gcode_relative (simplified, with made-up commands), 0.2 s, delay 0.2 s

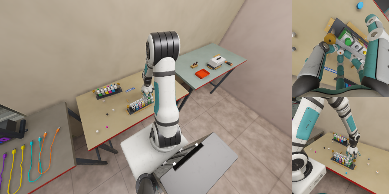R 471 -162 103, 0 0 -100, 33 95 0, 16, tips 0 -16 146, 90 -29 145, 10 13 145, -9 13 145, -95 -30 143. Base. Camera 4 147 860, 49 -31 -82, -53 -85 0

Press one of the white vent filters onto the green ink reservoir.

G91 G1 X0.0 Y0.1 Z1.8 A0.0 B0.0 C0.0 S39.3
M100 (thumb) 0.0 -10.3 0.6
M100 (index) 9.9 -3.1 -6.0
M100 (middle) 5.1 7.7 1.5
M100 (ring) -5.9 7.2 1.5
M100 (little) -9.1 -3.1 -6.9
